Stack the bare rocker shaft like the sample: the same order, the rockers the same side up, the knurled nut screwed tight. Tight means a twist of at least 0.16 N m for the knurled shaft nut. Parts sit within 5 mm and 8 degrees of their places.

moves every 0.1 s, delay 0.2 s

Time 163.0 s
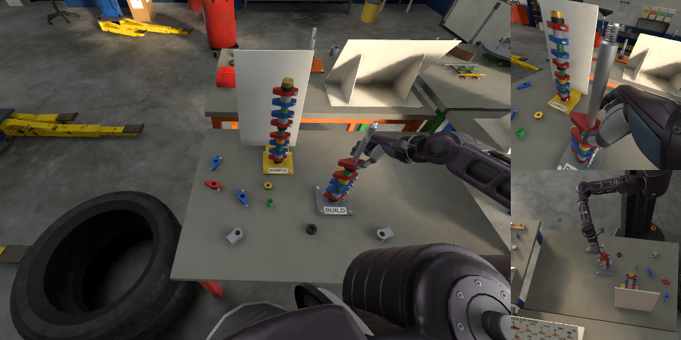C552 R569613352450587500501500600031t513510605i513569606m506537555r491535548l482534544e608564264 E472552

R518490520500505500500m499499504r500500502l501500501
R514499536500508500500
R512504548500510500500t499500500m500500502r500500502l500500501e494497541
R510508555500511499500r500500502l500500501
R509510556500510499500l500500501
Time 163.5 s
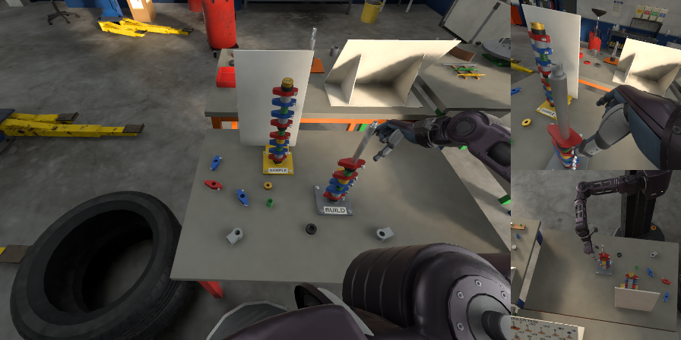C552 R579606359450586503507500600052t513496604i513583606m505537562r491534553l482533548e607563268 E472552

R508514555500509499500r500500502l500500501
R508517553501508499500l500500501
R510523545501506499500
R512528538501505499500l501500501
R512529524501503498500
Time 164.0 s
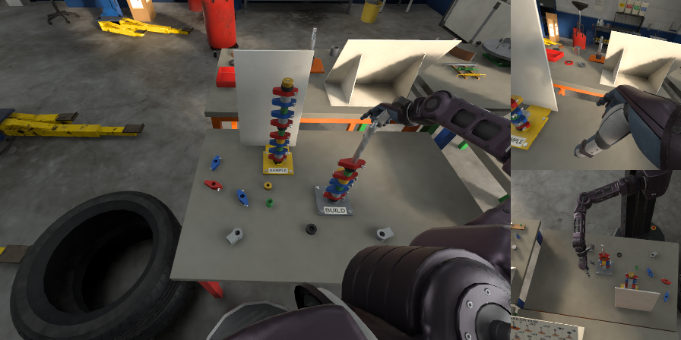C552 R583612385450586510521501598052t512496604i513583606m505537562r491533555l482533549e600557293 E472552

R508528507501500498500
R507527493501497499500
R507525489501496499500
R507525484500496500500
R507524478500496500500
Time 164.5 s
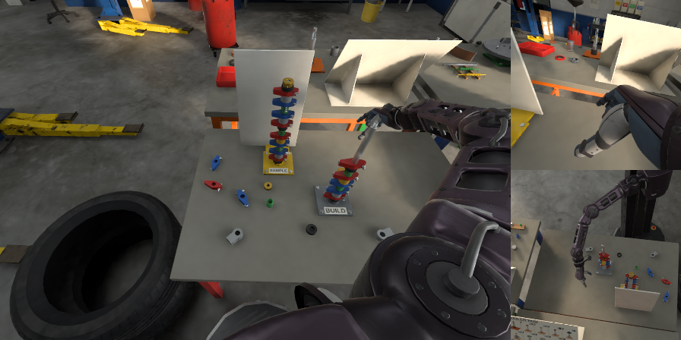C552 R588626395451586511523500597052t512496604i513583606m505537562r491533556l482533550e589560308 E472552

R507523472500496500500
R507521470500496500500
R506519470500497500500
R505517470500497500500
R505515469
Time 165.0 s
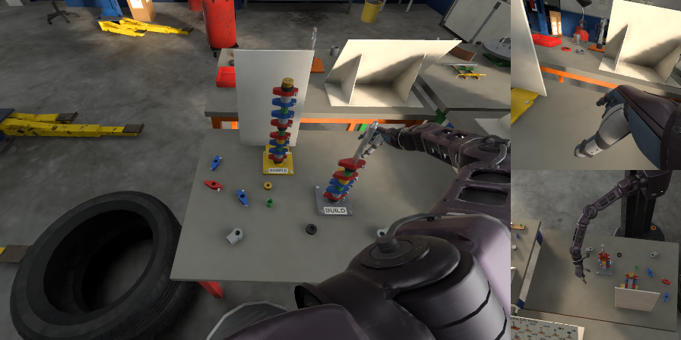C552 R592637385450587508516500599052t512496604i513583606m505537562r491533556l482533550e592568303 E472552

R506514467500499500500
R506513465500499500500
R507512462
R508512455500501500500e515508460
R509512448500503500500e515512449
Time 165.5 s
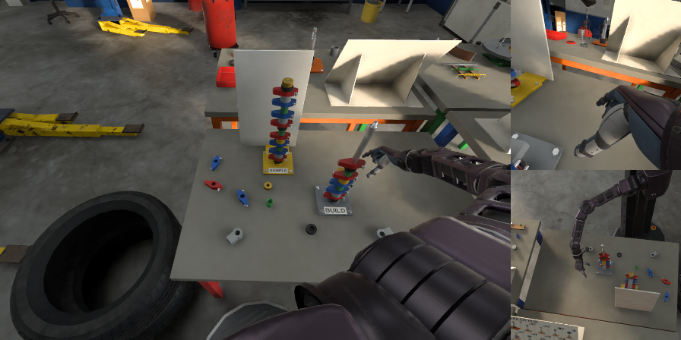C552 R595645370450587507513500599052t512496604i513583606m505537562r491533556l482533550e599571291 E472552

R511510443500504500500e512513440
R511508442500505500500e507513439
R511507443500507500500e501513437
R511507444500508501500e495514438
R510509444500509501500e490516441
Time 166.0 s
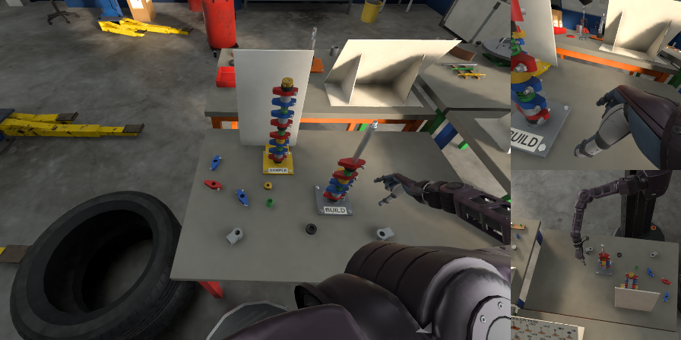C552 R600651345451587509518500598052t512496604i513583606m505537562r491533556l482533550e605575266 E472552

R510511447500510500500e485518445
R507514458500509500500e483519458
R504514473500507500500e484519473
R501510487e491513489
Re496505496
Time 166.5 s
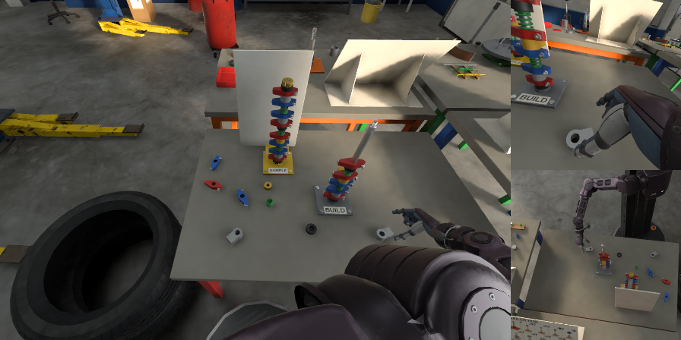C552 R606656320453587517533499594052t512496604i513583606m505537562r491533556l482533550e600582239 E472552

R499500500499500500500
hold
hold
R498500499
R496504489e491510489
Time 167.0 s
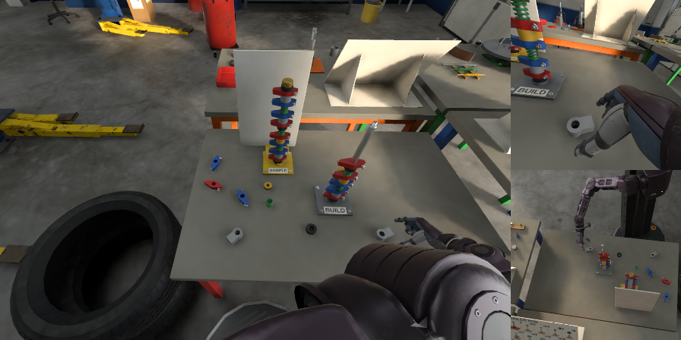C552 R607658316453587518536500593052t512496604i513583606m505537562r491533556l482533550e598585236 E472552

R494509477e481518478
R492512468501501500500e474523471
R492513469e473523475
R494517480e479522488
R497520494e487519503
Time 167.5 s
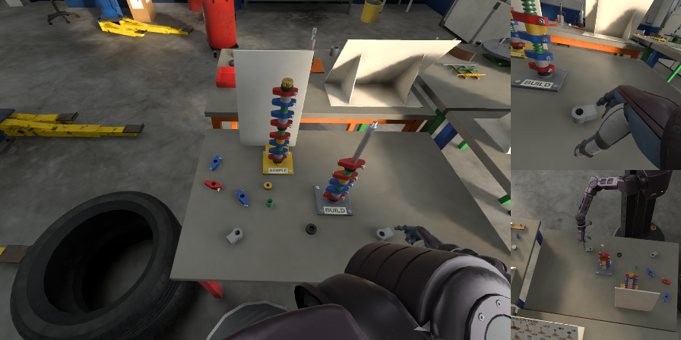C552 R605661309453587518536500593052t512496604i513583606m505537562r491533556l482533550e592590229 E472552

R501515508e497513513
R502506517
R500500521
R497499522
R493499521
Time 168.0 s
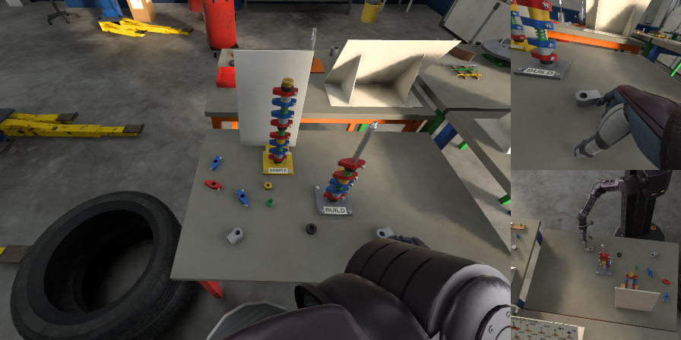C552 R604668307453586519536500593052t512496604i513583606m505537562r491533556l482533550e587598229 E472552

R491498519
R492490512
R497482505
R504480504
R509483509
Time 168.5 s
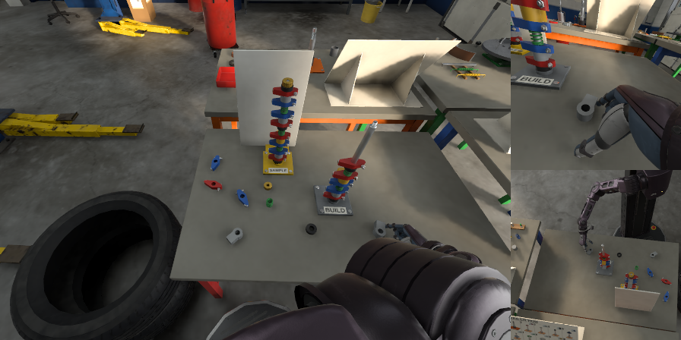C552 R602667316453586519536500593052t512496604i513583606m505537562r491533556l482533550e590597234 E472552

R512486513
R511488514
R506492509
hold
R499499500
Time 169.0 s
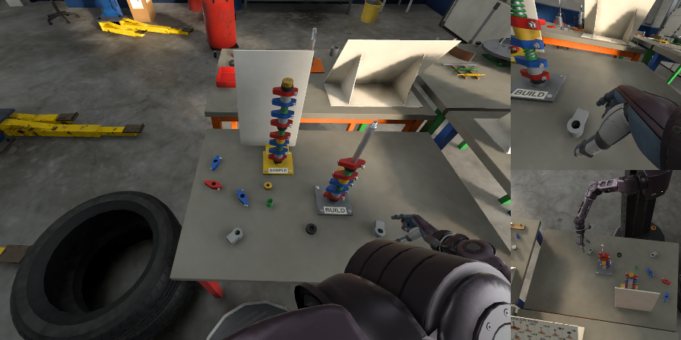C552 R606659320453586519536500593052t512496604i513583606m505537562r491533556l482533550e594592236 E472552

hold
hold
R491506503499499500500t500506500i500492499
R483513506499498500500
R480518508500497500500i500498499
R484520506500497499500t500502500i500501500
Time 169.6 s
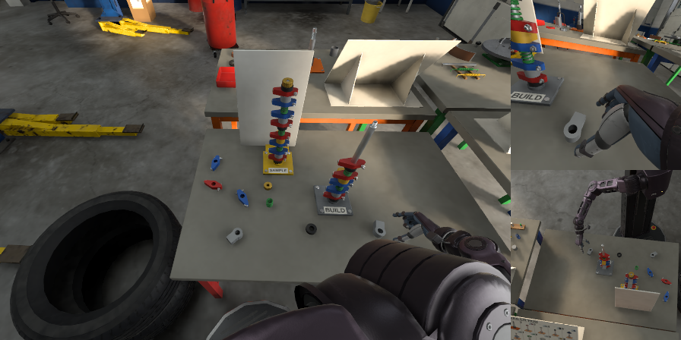C552 R606659321453586518536500593049t512497604i513581606m505537562r491533556l482533550e594592237 E472552

R490517503500497499500t500507500i500493500m500500499r500500499
R496512501t500503500i500497500m501500500
R498506500500499500500t500508500i500492500m500500499
Rt500499500i500503500m500500501
hold
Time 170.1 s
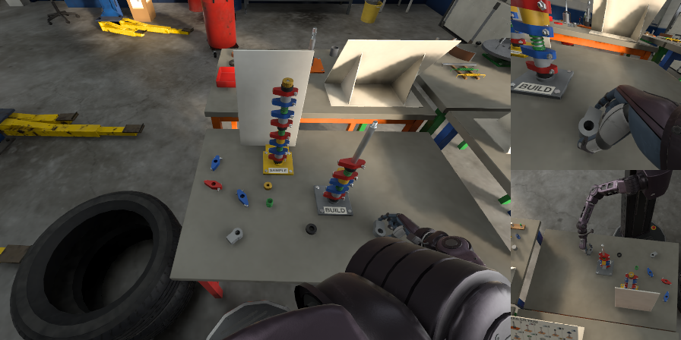C552 R600667323453587516532500595037t512505604i513572605m505537562r492533555l482533550e591598241 E472552

hold
Ri500501500
hold
R500500501
hold
hold
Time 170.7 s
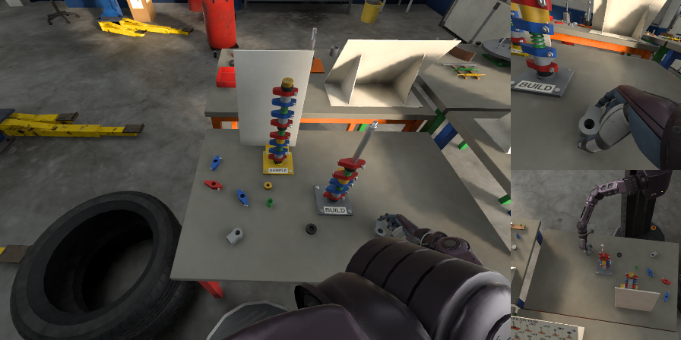C552 R600668323453587516532500595038t512505604i513574605m505537563r492533555l482533550e591599241 E472552

hold
Rt500505500i500495500
hold
Ri500495500
Rt500504500i500495500
Rt501500500i500499500
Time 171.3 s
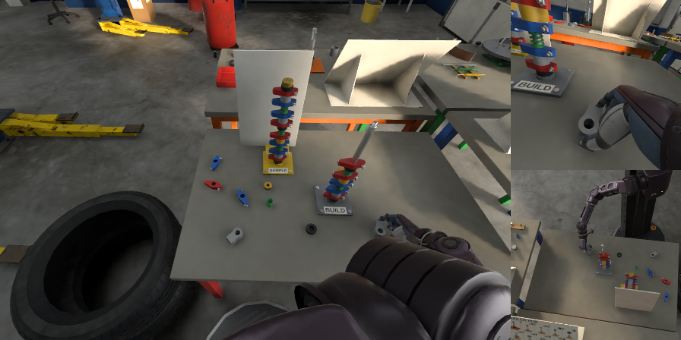C552 R600668323453587516532500595033t512508604i513570605m505537563r492533555l482533550e591599241 E472552

Rt501508500i501491500m500500498l500500499
Rt501516498i502483498m500500497r500500498l500500498
Rt501522496i502479496
R499498500m500500497r500500497l501500498
R498495500t501523496i502478495m500500497l501500498
R498491501r500500498
R498484501m500500497r500500498l500500498e509486497
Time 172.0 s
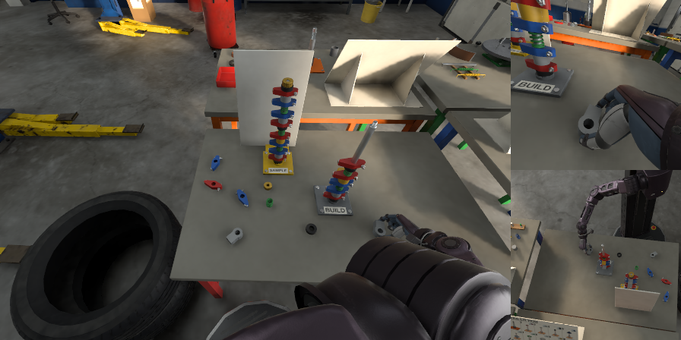C552 R600668323453587516532500595030t513510604i513567605m505537560r492533553l482533548e591599241 E472552

R499479501r500500498l500500498
R498473503500498500500
R498470509500496500500m500500498r500500498l500501498e509486501
R496465521500492500500e507495511
R496462532500489500500e507498523
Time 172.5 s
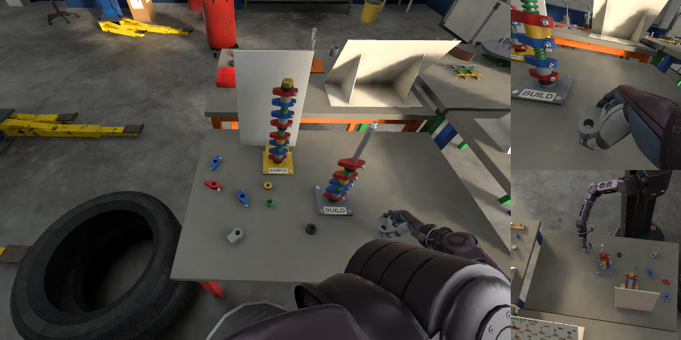C552 R600660324453587516531500595030t512510604i513567605m505537556r492533550l482533545e595592239 E472552

R496460541500488500500t502523496m500501498r500501499l500501499e511494536
R496461544500488500500
R496463545500488500500
R496462544500488500500
R496459542500489500500r500501499
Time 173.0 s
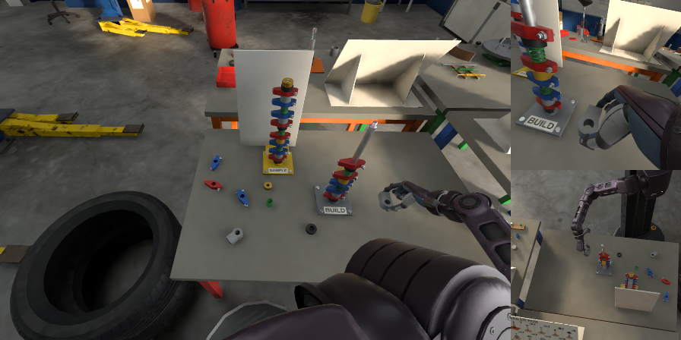C552 R599643338451587507515500599030t512510604i513567605m505538553r492534548l482535543e599588251 E472552

R497456539500491500500
R497453535500492500500
R497451530500493499500
R497448525500495500500e502471529
R496446520500497500500t503523496r499501500
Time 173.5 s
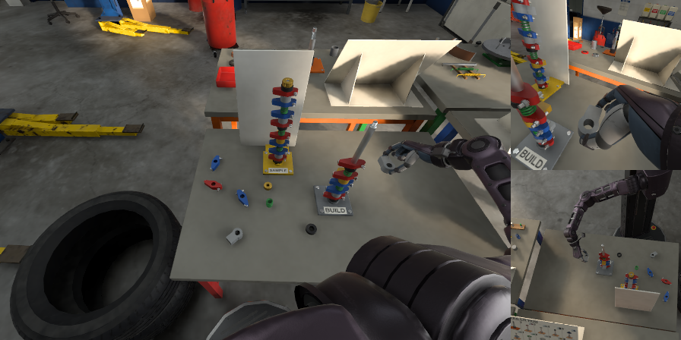C552 R598623358450586498497500600030t512510604i513567605m505538553r492535547l482535543e602579272 E472552

R493446515500498500500
R489445510
R483446504500501500500
R476448497500503500500
R468456488500504500500
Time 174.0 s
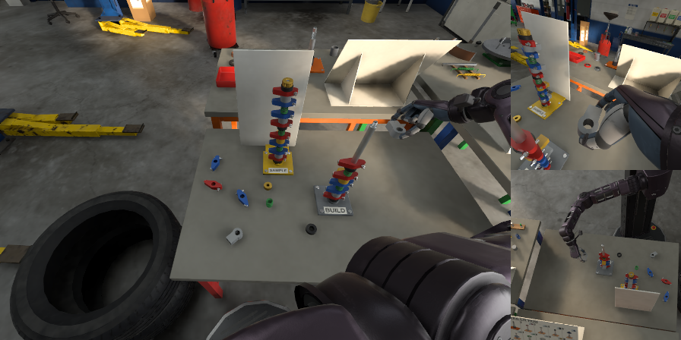C552 R596597367450587496492500600030t513510604i513567605m505538553r491536547l482535543e603567283 E472552

R461464481500505500500e504502485
R456474476500506500500e504505483
R454482474500506500500e504505481
R461493477
R471500483
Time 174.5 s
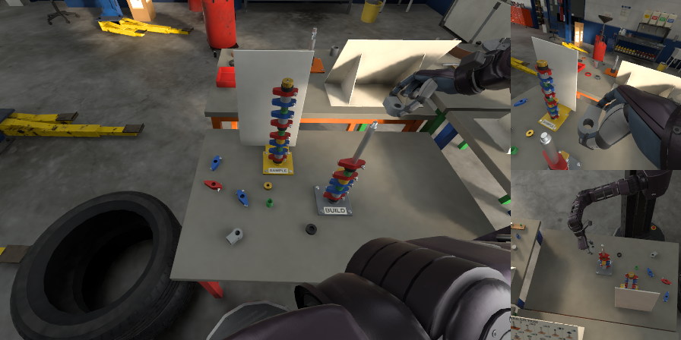C552 R580577362451587500499500600030t513510604i513567605m505538553r491536547l482535543e605567278 E472552

R484503491
hold
hold
R498500500
hold
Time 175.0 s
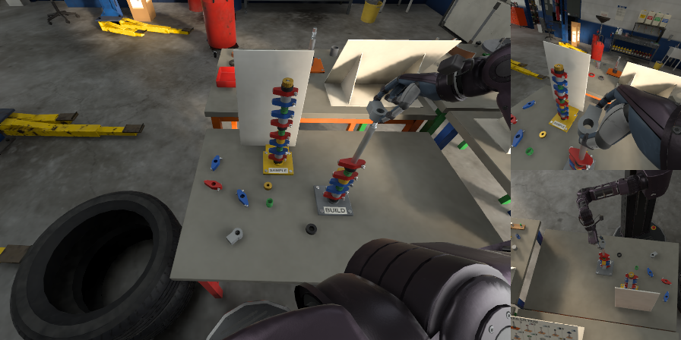C552 R569576355451587501503500600030t513510604i513567605m505538553r491536547l482535543e605569273 E472552

R498501500
R499504500500498500500
R500507500
R500509500t501523496i502479496
R499511500
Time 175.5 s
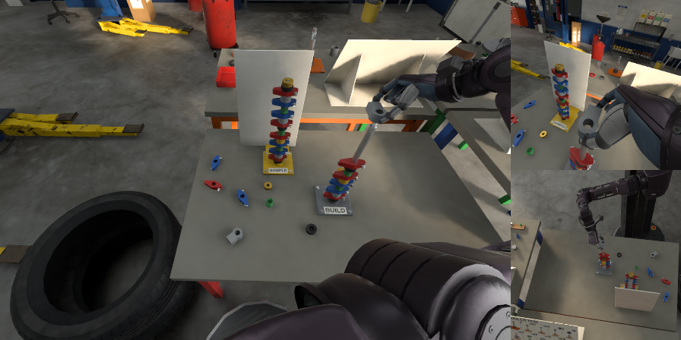C552 R568576355450587501502500600030t513510604i513567605m505538553r491536547l482535543e605569273 E472552

R498512499
R498516499
R499522500
R499531500e496517494
R499540501
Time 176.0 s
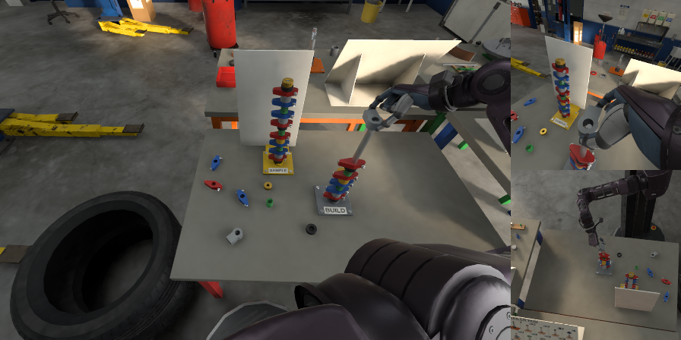C552 R569582355450587500500500600031t513510604i513567605m505538553r491536547l482535543e605571272 E472552

R498546500e493525491
R498549500e491526492
R498544500
R498535500500500500500
R498524500
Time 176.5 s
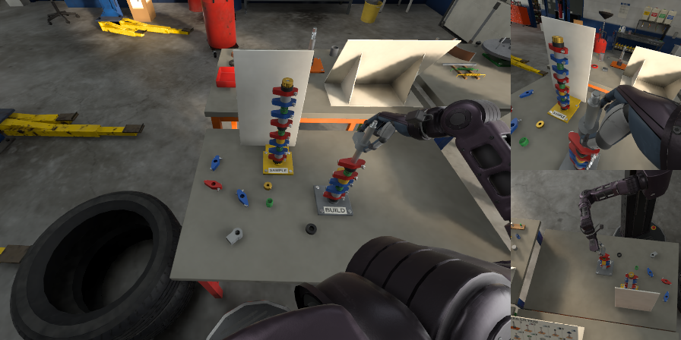C552 R569601355450587500500500600030t512510604i513567605m505538553r491536547l482535543e602581268 E472552

R499514500
R499506500
hold
hold
Rt504523496
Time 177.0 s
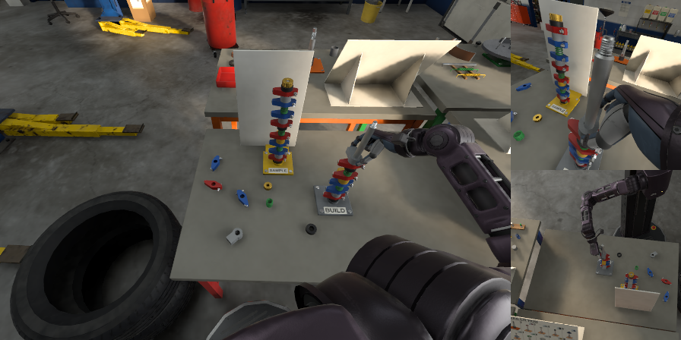C552 R569613355450587500500500600030t512510604i513567605m505538553r491536547l482535543e601586266 E472552

hold
Rt503517498i501484498
R498499501t500506500i500494500
R498498501t499499500i500501500
R498497500t499497500i500503500
R499495500t500496500i500505500
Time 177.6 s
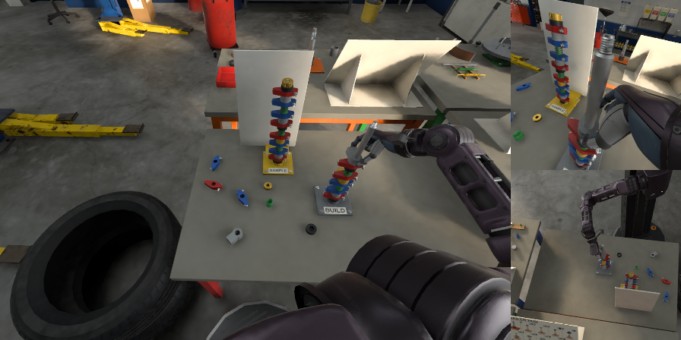C552 R569613355450587500500500600031t512509604i513568606m505538553r491536547l482535543e601586266 E472552

R501490500t501492500i500509500m500499504r500500501l500500501
R505484500t501494500m500500505r500499505l500498505
R514478500m500500505r500500504l500499504
R521474498t501500500i500501500m500500505r500499503l500499502
R522478491m500499504r500500502l500500501
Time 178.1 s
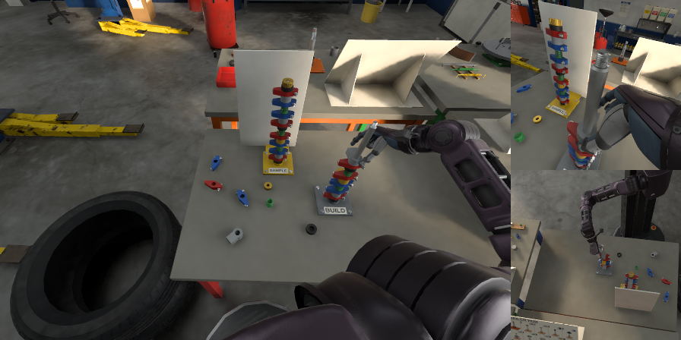C552 R570609355450587500500500600043t512501605i513576606m505537556r491535549l482534544e601585266 E472552

R518484481m500499504l500500501
R508490464r500500502
R496493451l501500501e496510458
R480499449r500500502l501500501e493511455
R465505457l501500501e491511462
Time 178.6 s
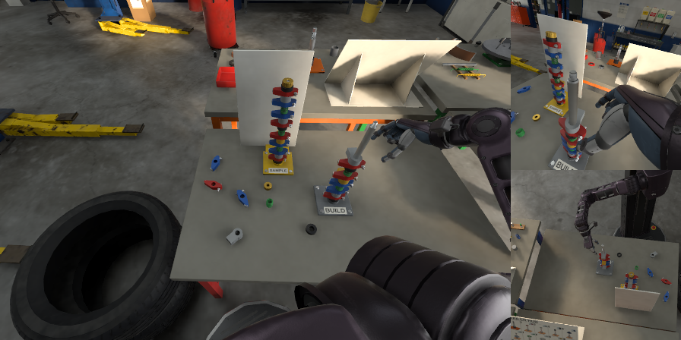C552 R578600348450587500500500600043t513501605i513577606m505536562r491535553l481533548e602584261 E472552

R452512474l500500501
R444516491499498500500r500499501l500500501
R441517507
R443516516
R445515523500500501500
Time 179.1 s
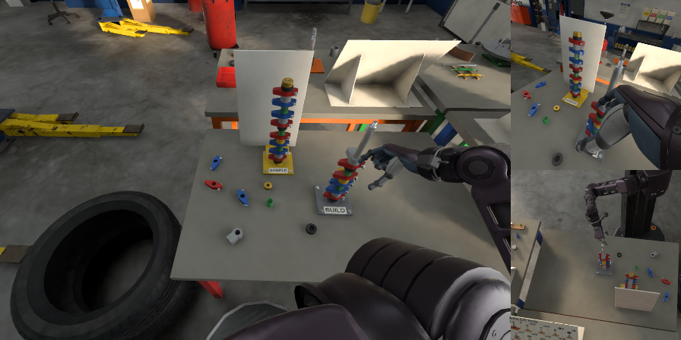C552 R562603331451587500500500600043t513501605i513577606m505536562r491534555l482533549e598590247 E472552

R446515528
R449514533
R451513537501501500500
R454511539
R455511540501502500500
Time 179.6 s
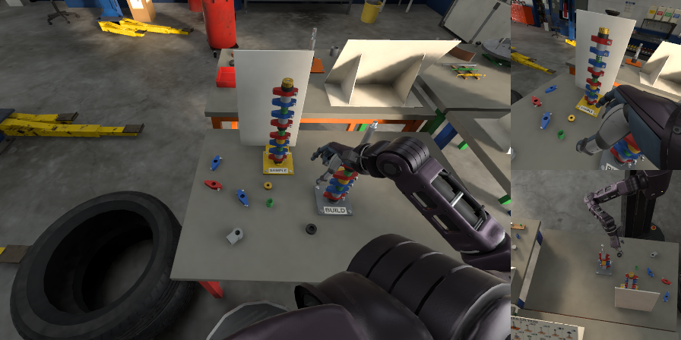C552 R536611342450587499499501600043t513501605i513577606m505536562r491534556l482533550e597592267 E472552

R456510542e471508553
R458510542500502500500
R465507535
R474505526
R486503515501501500500
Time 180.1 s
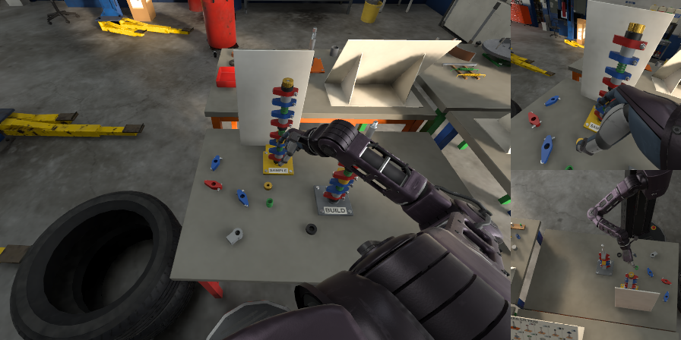C552 R515616361450587500501501600043t513501605i513577606m505536562r491534556l482533550e586594294 E472552

R494501506
hold
hold
hold
hold
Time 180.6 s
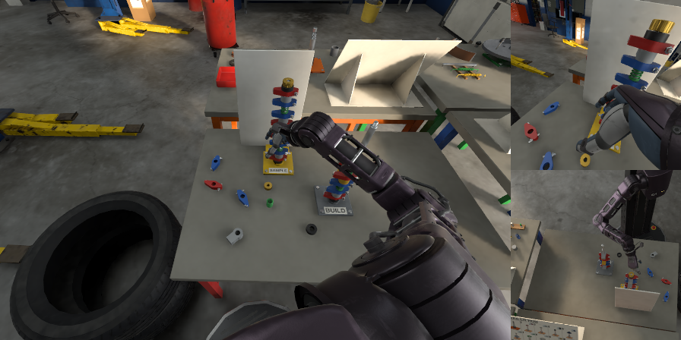C552 R508618368450587501502500600043t513501605i513577606m505536562r491534556l482533550e578597300 E472552

hold
R499500498
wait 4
B498500502
B497500504
R500499499 B497500504
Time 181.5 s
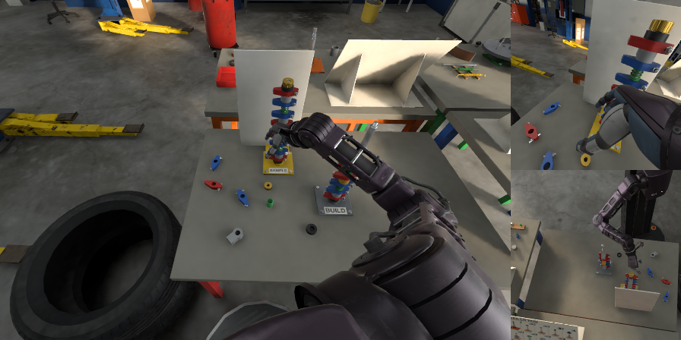C552 R508618368450587501502500600043t513501605i513577606m505536562r491534556l482533550e578598300 E472552

hold
hold
hold
R499501500
R499505499e500505500
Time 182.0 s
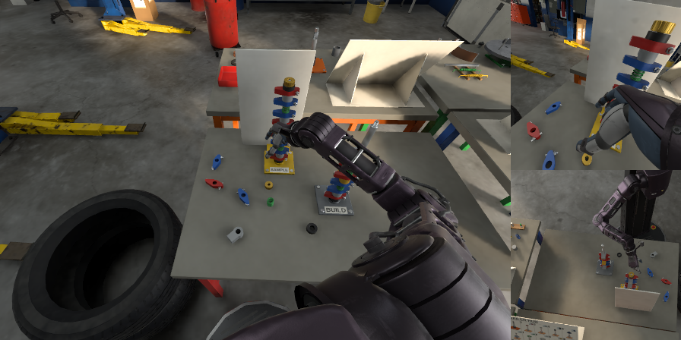C552 R508618368450587501502500600043t513501605i513577606m505536562r491534556l482533550e578598300 E472552

R499511499e500512500
R499519499e501519500
R499525500e500524499
R499529499e500525498
R499526499e500524498
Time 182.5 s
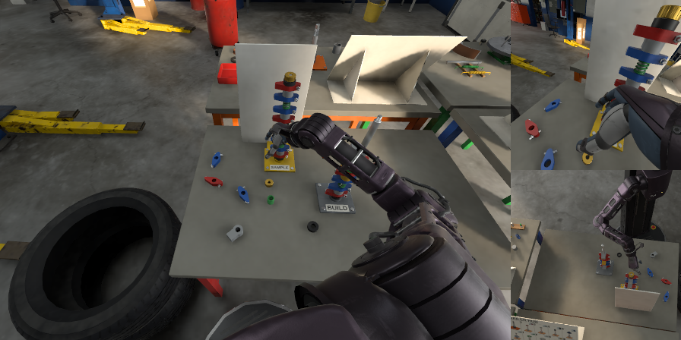C552 R508618368450587501502500600043t513501605i513577606m505536562r491534556l482533550e578596300 E472552

R500523499e501523499
R500522500e501523500
R499524499e501524500
R499525499e500525500
R499524499e500525500
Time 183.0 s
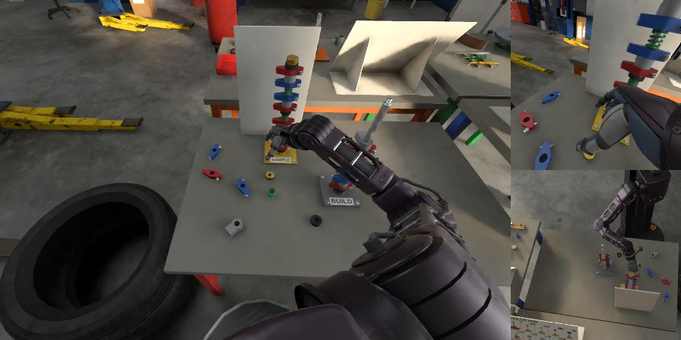C552 R508619368450587501502500600043t513501605i513577606m505536562r491534556l482533550e578597299 E472552

R499523500e500524500
R499522500e500523500
R499522499e501522500
R500520499e501522501
R500514499e501518502
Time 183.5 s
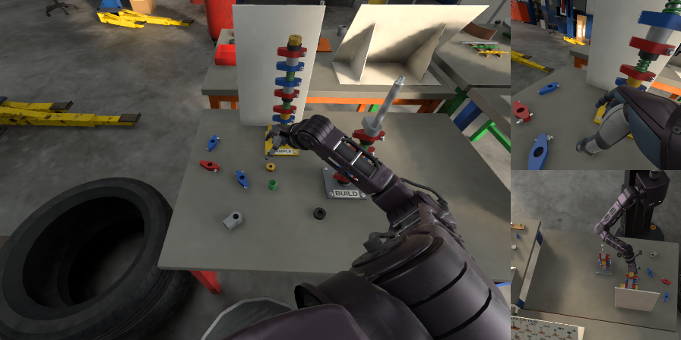C552 R508619368450587501502500600043t513501605i513577606m505536562r491534556l482533550e578597299 E472552

hold
hold
hold
hold
hold
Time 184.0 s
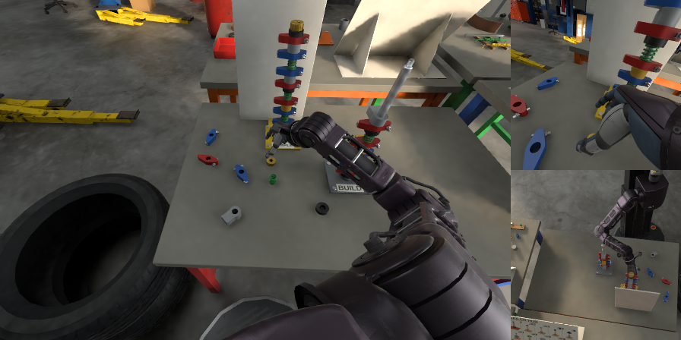C552 R508617368450587501502500600043t513501605i513577606m505536562r491534556l482533550e578597300 E472552

R490501506t500504500i500496500
R480500513
R467500522t500504500
R460500527t500501500
R456500529t500508500i500492500m500500499r500500499
R455500530501501500500t500502500i500497500m500501500r501500500
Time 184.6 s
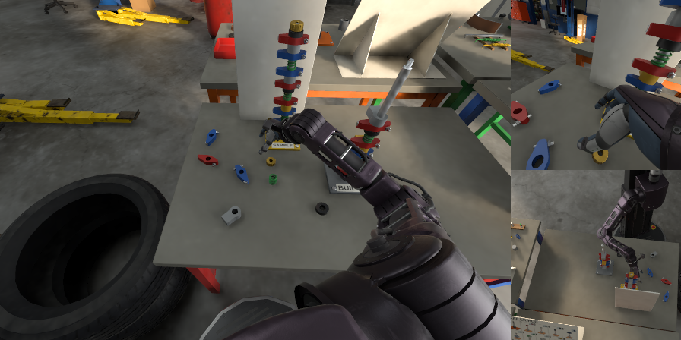C552 R502618373450587501502501600038t513505605i513574606m505536562r491534556l482533550e571600305 E472552

R456500530t501511499i501489499m500500498r500500498l501500499
R455500530t500498500i500503500m500500501r500500501l501500500
R456503529t500497500
R459507527m500500501r500500501
R470513520501501500500
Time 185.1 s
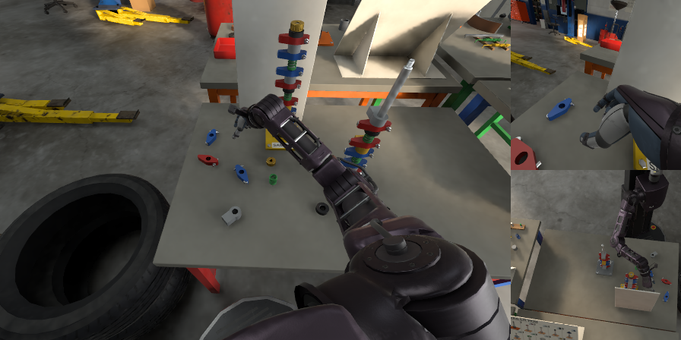C552 R480618387450587501503500600026t513512604i513565605m505537561r492534555l482533549e547600316 E472552

R482517512
R493514504
hold
hold
hold
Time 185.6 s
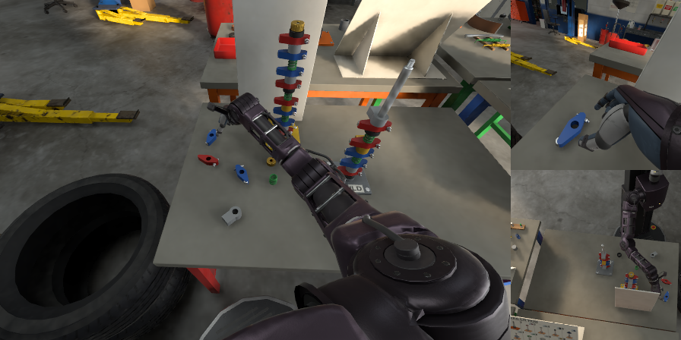C552 R468624396450587501503500600035t513507605i513572606m505537562r492534556l483533550e532598320 E472552

hold
hold
R497501498505500500500
R495502497510500500500
R492503495514500500500
R493503495514500499500
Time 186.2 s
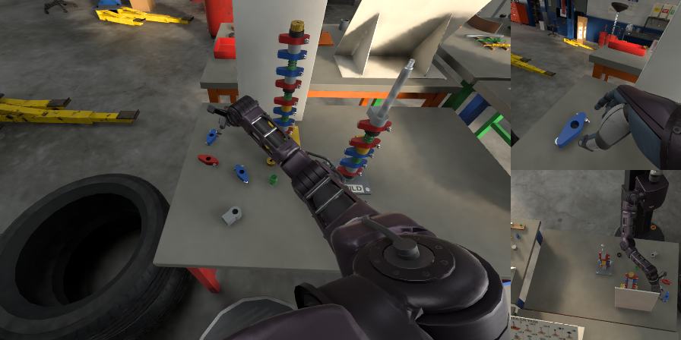C552 R467625396450587505503496600035t513507605i513572606m505537562r492534556l483533550e532599320 E472552

R492503495514500499500
R493504495515500500500
R495510496517500500500
R496514497517500500500
R491512497512500499500
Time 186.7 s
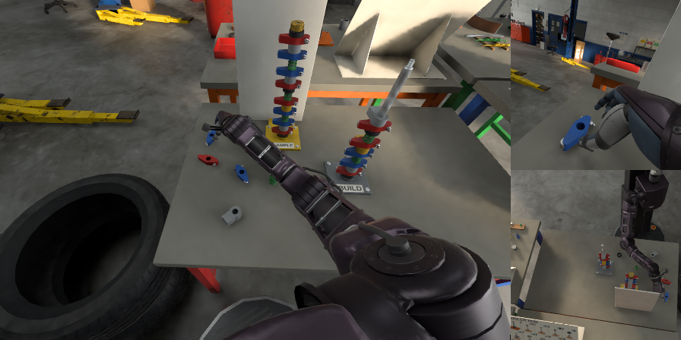C552 R464627395451583526503472596035t513507605i513572606m505537562r492534556l483533550e532605314 E472552

R483505498
R479500501e482497503
R478499504e480493506
R480499508e479491507
R480499511e477488507
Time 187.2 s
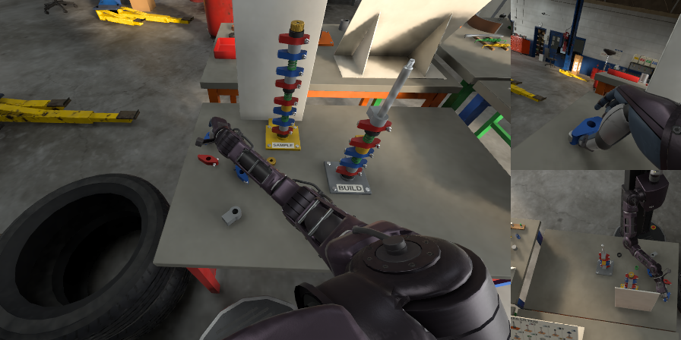C552 R458630395452579537503460591035t513507605i513572606m505537562r492534556l483533550e527609310 E472552

R483499514
R485499516
R489499518
R492497518499501501500
R496491512493501501500
